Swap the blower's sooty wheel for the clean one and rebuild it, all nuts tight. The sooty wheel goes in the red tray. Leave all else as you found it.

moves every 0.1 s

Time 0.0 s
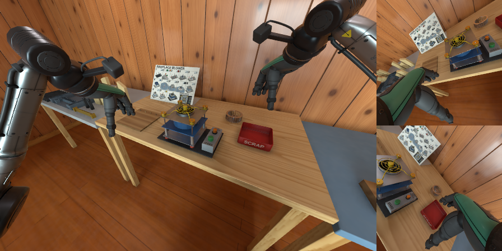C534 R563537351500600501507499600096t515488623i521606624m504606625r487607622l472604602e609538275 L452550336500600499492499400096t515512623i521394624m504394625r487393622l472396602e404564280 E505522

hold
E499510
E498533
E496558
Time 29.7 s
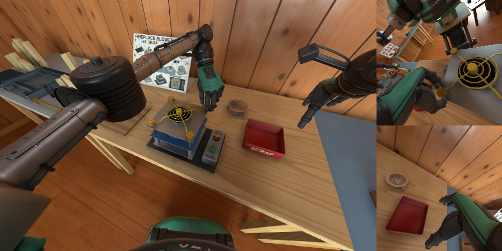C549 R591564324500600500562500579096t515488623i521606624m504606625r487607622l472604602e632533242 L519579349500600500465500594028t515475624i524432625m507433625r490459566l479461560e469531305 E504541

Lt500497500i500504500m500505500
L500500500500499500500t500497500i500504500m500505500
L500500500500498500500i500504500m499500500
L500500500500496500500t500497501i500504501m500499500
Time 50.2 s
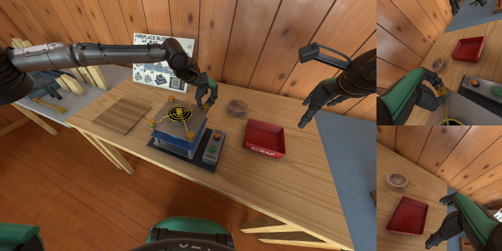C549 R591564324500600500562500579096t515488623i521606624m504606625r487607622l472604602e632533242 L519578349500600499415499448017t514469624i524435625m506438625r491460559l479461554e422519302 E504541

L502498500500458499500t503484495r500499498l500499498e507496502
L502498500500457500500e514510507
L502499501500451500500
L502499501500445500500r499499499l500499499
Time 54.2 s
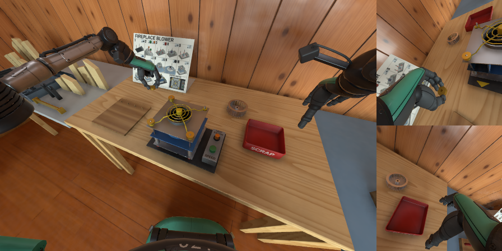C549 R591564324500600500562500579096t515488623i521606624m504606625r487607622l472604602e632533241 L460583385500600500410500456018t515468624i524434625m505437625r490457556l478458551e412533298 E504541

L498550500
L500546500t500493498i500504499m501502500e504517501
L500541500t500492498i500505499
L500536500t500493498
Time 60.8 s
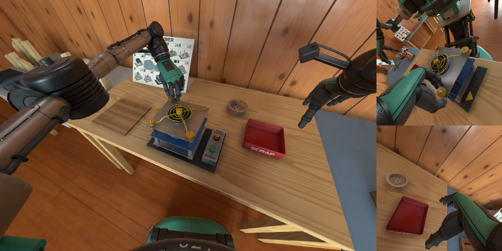C549 R591564324500600500562500579096t515488623i521606624m504606625r487607622l472604602e632533242 L485579364499600500439500580028t515475624i524433626m506432626r490460566l479461559e448533308 E504541

L500499500500497500500i500506500m500505500e495497500
L500499500500491500500t500496500i500506500m500505500e484498499
L500499500500482500500t500496500i500501500m500506500
L499500501500467499500t500496500m500500499
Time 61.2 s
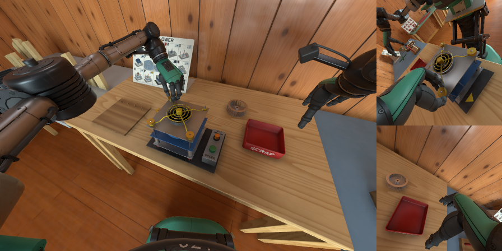C549 R591564324500600500562500579096t515488623i521606624m504606625r487607622l472604602e632533242 L485579364499600500425499566021t515472625i525436626m506437626r490460566l479461559e441533308 E504541

L499500501500453499500t500496499i499505499m500502499e435507485
L498499500500446499500t502489497i498510497m500505497r500499498l500500498
L499498499501445498500t503483495i498514496m500509497r500500497
L499498500501447498500t505482494m499510496l501500497e453494475
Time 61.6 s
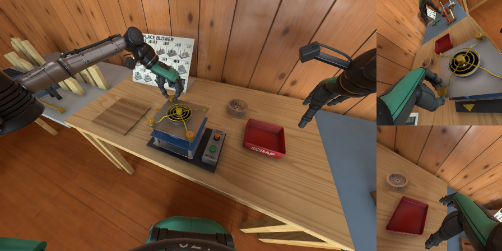C549 R591563324500600500562500579096t515488623i521606624m504606625r487607622l472604602e632533241 L485579364498600500400498494018t513470624i525437626m507438625r490460563l479460558e415534300 E504541

L499498500501449498500t505481494i497514496m499510496r500500497
L500498499501451498500r500500497l501499498
L500498499501454498500m500509497l500500498
L500498500500456499500t505481494r500500497l500500498
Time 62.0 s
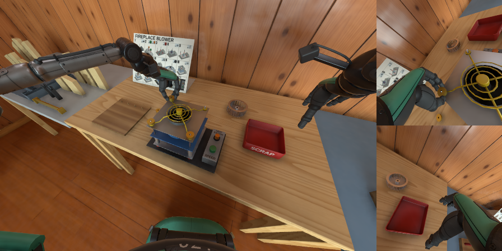C549 R591564324500600500562500579096t515488623i521606624m504606625r487607622l472604602e632533241 L485579364500600499428499430017t513470624i524437626m506438625r491460561l479460555e404530292 E504541

L501498499500455500500
L501498499501453500500t506481494r499499497l500499498e508497506
L502498499501450500500
L502499500500447500500
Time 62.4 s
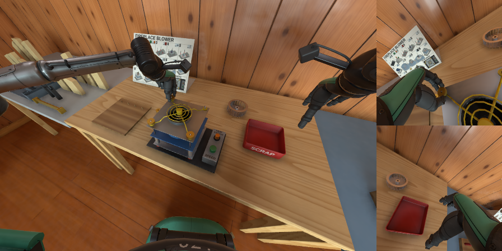C549 R591563324500600500562500579096t515488623i521606624m504606625r487607622l472604602e632533241 L485579363500600499492499400017t514470624i524437626m506439625r490459558l479459553e407528295 E504541

L502499500500446500500i498514495r500499499l500499498e536494521
L503499500501445500500e545489522
L503499500501444501500
L502499501500444501500m500507497r500499499e552498518
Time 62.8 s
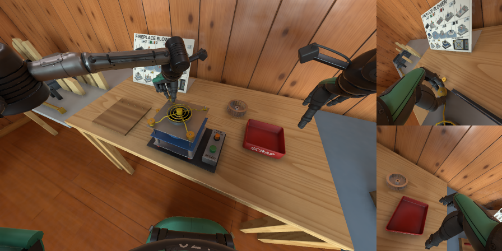C549 R591564324500600500562500579096t515488623i521606624m504606625r487607622l472604602e632533242 L485579364500600500567500426017t514471624i525438626m506439625r490459557l478458551e424525304 E504541

L503499501499445500500e553490513
L503499501500445500500e555481508
L502499501500445501500e554487504
L502499501500446501500t507480494r500499500e551498501
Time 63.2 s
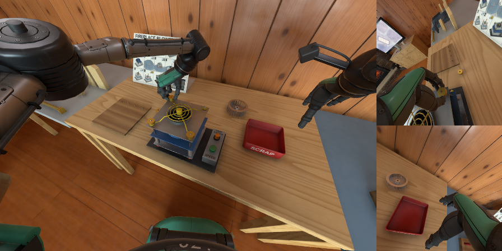C549 R591563324500600500562500579096t515488623i521606624m504606625r487607622l472604602e632533242 L485579363500600499600500498017t513471624i525438626m507439625r490458556l478458551e445520308 E504541

L502500502500452500500e547501499
L501500501500458500500e543500496
L500500501500464500500e541501494
L501499502501477500500
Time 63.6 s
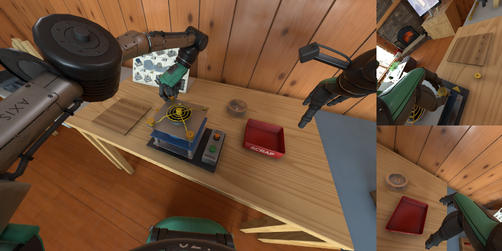C549 R591563324500600500562500579096t515488623i521606624m504606625r487607622l472604602e632533242 L485579363499600499584501554017t515471624i525438626m507439625r490457556l478458551e464520306 E504541

hold
hold
hold
Lt507481494m499508497
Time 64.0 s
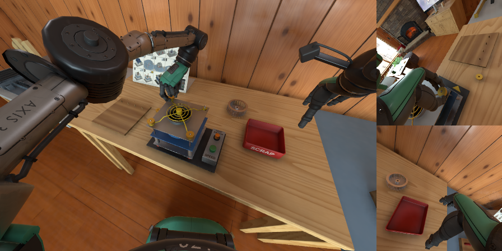C549 R591563324500600500562500579096t515488623i521606624m504606625r487607622l472604602e632533242 L485579363500600500583501556017t515470624i525437626m507439625r490457556l478458551e466521306 E504541

hold
Lt503490498i498507498m500504499
Lt499500500i500501500m501500500
Lt499501500i500499500m501499500
L500500502500501500500t500501500i500499500m500498500
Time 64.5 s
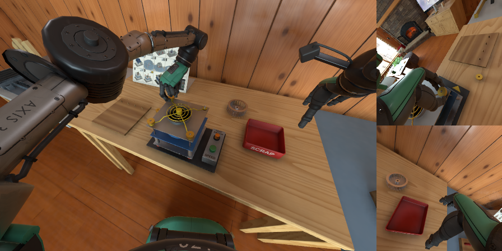C549 R591563324500600500562500579096t515488623i521606624m504606625r487607622l472604602e632533242 L485579363500600500583501556020t515472625i525436626m507437626r490457556l478458551e466521306 E504541

L499500502500506500500t500502500i500498500m500498500
L499500501500513500500t500503500i500498500m500498500
L500499500500525500500t500506500i500492499m500492499r500501502l500501503
L500499500500541500500i499494499m500492499r500502506e467478500
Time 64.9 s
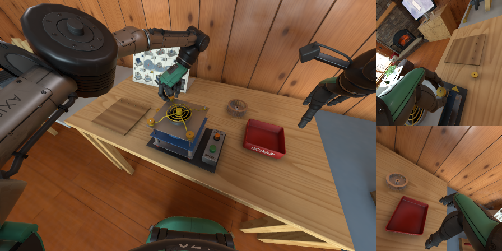C549 R591563324500600500562500579096t515488623i521606624m504606625r487607622l472604602e632533241 L485579363500600500592501538027t514475625i525432626m507433626r490457557l478459551e461517306 E504541

L500498500500551500500t501502500i499497499r500501505l501502506
L500498500501554500500m500499500r500501503
L500499499501555501500r500500502l500500503e461474491
L501500499500555501500m500502500r500500502l500500502
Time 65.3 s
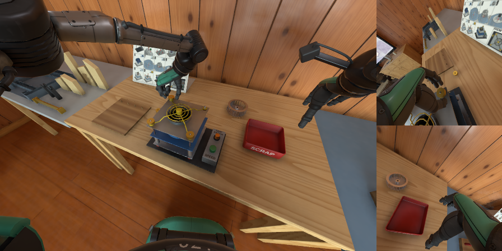C549 R591563324500600500562500579096t515488623i521606624m504606625r487607622l472604602e632533241 L485579364500600500592500461034t515477624i524429625m507428625r490459562l479460557e444506303 E504541

L500499499500554501500r500500502l500500502
L500499499500554500500r500500502e454492486
L499500499500554500500r500500502
L499500499500554500500e454503483
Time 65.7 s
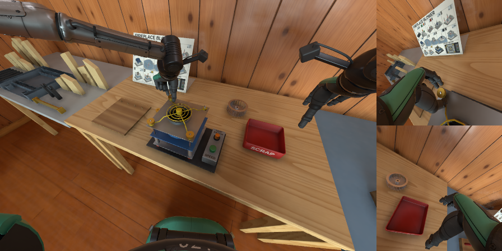C549 R591563324500600500562500579096t515488623i521606624m504606625r487607622l472604602e632533241 L485578364499600500543500410033t515477624i524429625m507429625r490459564l479461559e424502297 E504541

L499500500500552500500r500501501
L499499500500549500500
L499501500500546500500
L499500502500541500500e482515494
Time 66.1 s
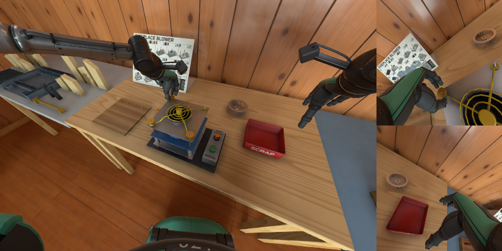C549 R591564324500600500562500579096t515488623i521606624m504606625r487607622l472604602e632533242 L486579363499600500461500408033t515477624i524429625m507429625r490460566l479460559e410508292 E504541

L499501502500538500500
L499500501499538499500e490536503
L499501500499539500500e493547507
L498502501499541500500e504546511
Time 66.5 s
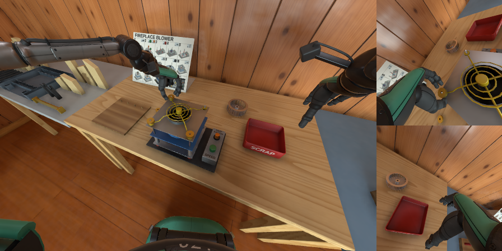C549 R591563323500600500562500579096t515488623i521606624m504606625r487607622l472604602e632532241 L485578363499600501417499445033t515477624i524429625m507429625r490460566l479460559e406520293 E504541

L498501501499545500500
L499502499499550500500
L501501499499554501500
L501501500499555501500
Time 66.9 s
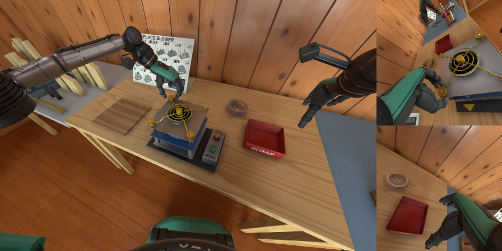C549 R591563324500600500562500579096t515488623i521606624m504606625r487607622l472604602e632533242 L485579364499600500401499515033t515477624i524429625m507429625r490460566l479460559e417531301 E504541

L502501499499553501500e563499521
L501501499500548501500
L500499499500541501500
L500499498499524501500
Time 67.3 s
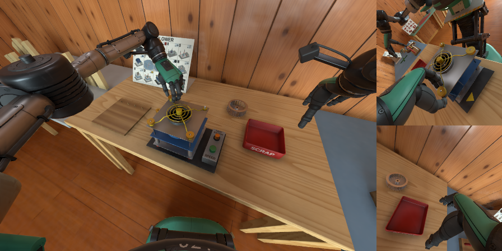C549 R591564324500600500562500579096t515488623i521606624m504606625r487607622l472604602e632533242 L485579364501600500435501576033t515477624i524429625m507429625r490460566l479460559e443531308 E504541

L501499499500508502500
L499499500
hold
hold
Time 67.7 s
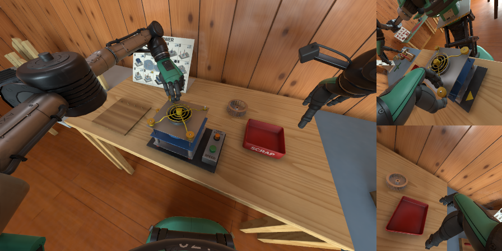C549 R591564324500600500562500579096t515488623i521606624m504606625r487607622l472604602e632533242 L485579364500600500440500580033t515477624i524429625m507429625r490460566l479460559e448531308 E504541

Lt500496500i500503500m500503500
L500500500t500495500i500505500m500504500
Lt500495500m500504500
Lt500495500i500505500m500504500
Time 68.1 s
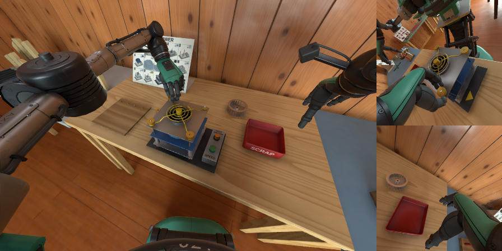C549 R591564324500600500562500579096t515488623i521606624m504606625r487607622l472604602e632533241 L485579364500600500440500580025t515473625i524433625m507433625r490460566l479460559e448531308 E504541

L500499499500499500500t500495500i500505500m500504500
L500499499500496500500t500501500i500505500m500504500
L500500500500490500500t500496499i500501500m500501500
L499500500500482500500t501489497i499503499m499503499r500500499l500500499e470499498
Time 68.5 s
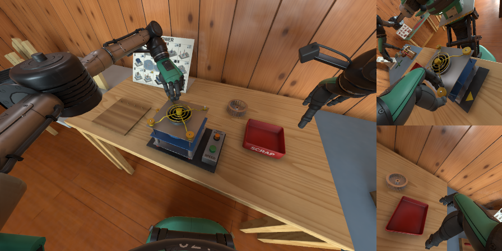C549 R591564324500600500562500579096t515488623i521606624m504606625r487607622l472604602e632533242 L485579364499600500435499576022t515473625i524437626m507436625r490460566l479460559e444531308 E504541

L499500501500467499500t502482495i499506498m499505498r500500497l500500497
L499499501500453499500t502482494i498507497m499507496l501500497
L499499500501446498500t502482494i498509497m500509496r500500497e434498478
L500498500501445498500t502484495r500500497l501499498
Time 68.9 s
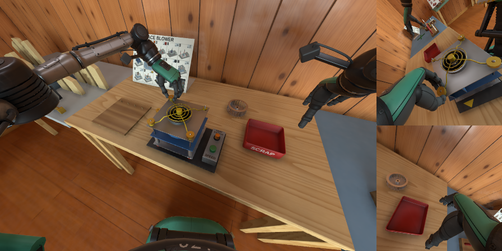C549 R591563324500600500562500579096t515488623i521606624m504606625r487607622l472604602e632533241 L485579364498600500406498533019t515469624i524436625m506435625r491460563l479460556e420531302 E504541

L500498500501447498500m500509497l500500498
L500498501501449498500r500500497l500500498e467485479
L500498501501452498500t501484495r500500497l500500498
L500498501500456498500
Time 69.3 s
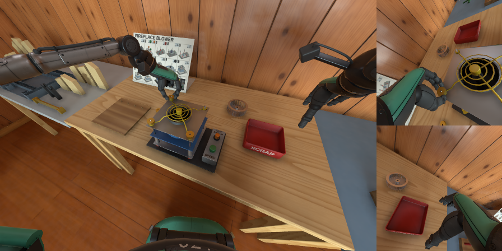C549 R591563324500600500562500579096t515488623i521606624m504606625r487607622l472604602e632533242 L485579363499600500413499450018t516469624i524436625m506436625r491460559l479460554e405525293 E504541

L501498501500458499500t500483495r499499498l500499498
L501498501500458499500
L500498501500457499500
L500499501500454500500r500499499l500499499
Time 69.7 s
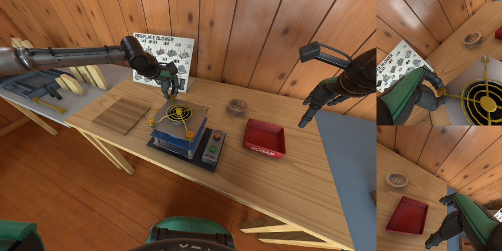C549 R591563324500600500562500579096t515488623i521606624m504606625r487607622l472604602e632533242 L485579363500600499459499409018t515470624i524437625m506436625r490459557l478459552e406518292 E504541

L500499501500449500500
L500499501500446500500e536489519
L500499501500444500500r500498499
L500499500500444500500
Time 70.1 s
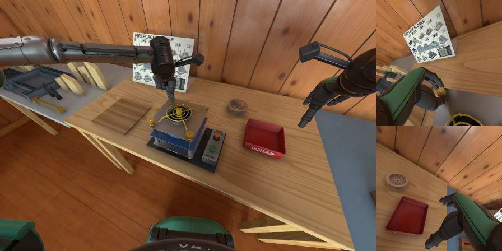C549 R591563324500600500562500579096t515488623i521606624m504606625r487607622l472604602e632533242 L485579363501600500536500407018t514470624i523437625m506436625r490458556l478458551e419515300 E504541

L499499500500444500500e549502518
L499499500499444501500
L499500499498445501500e552503511
L499500499499445500500e551499506
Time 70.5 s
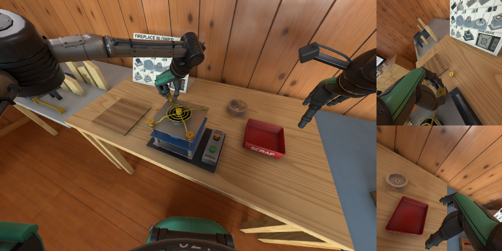C549 R591564324500600500562500579096t515488623i521606624m504606625r487607622l472604602e632533242 L485579364500600500593500462018t514470624i523438625m506436625r490457556l478458551e439516306 E504541

L500499499499445500500
L500500498499449500500e543515502
L499501497499455500500e540507498
L499501497500460500500e540501495
